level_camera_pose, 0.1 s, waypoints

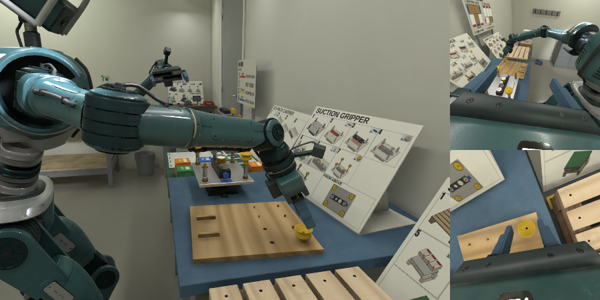R 180 310 600, 47 88 3, 6 0 -100, 50. L -200 36 1119, 30 22 -93, -95 14 -28, 110. Base. Camera 386, 0 26 97, 100 -1 0
R545577400547588503506500400050 L450509530530522407405514472110 B500500500

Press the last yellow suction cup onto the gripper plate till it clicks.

R545578400
